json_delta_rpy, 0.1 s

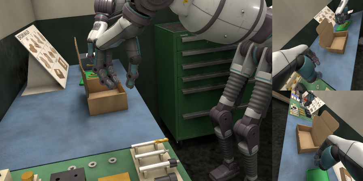R 756 -118 968, 0 0 -100, 78 63 0, 1, tips 22 46 153, 29 63 153, 5 73 155. L 838 355 1031, -1 0 -100, -64 77 1, 27, tips 21 -34 153, 30 -82 154, 6 -82 155. Base. Camera 1034 920 1243, -36 -85 -38, -91 41 -9

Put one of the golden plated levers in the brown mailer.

{"right": {"position": {"x": 6.1, "y": 24.6, "z": -1.8}, "grip": 0.00, "index": {"index_x": 0.4, "index_y": -0.2, "index_z": 1.2}}, "left": {"grip": 0.22}}
